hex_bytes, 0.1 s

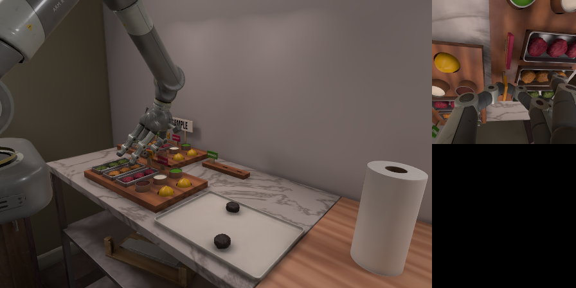R -234 321 965, -30 95 11, -59 -9 -80, 0, tips 0 -11 175, 30 97 176, 0 11 177, -30 102 174. Base. Camera 392, 1 28 96, 100 -3 0

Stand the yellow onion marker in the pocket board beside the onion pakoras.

8147F280F8137C57F0FFF800800800800800800800800800800800800800800800
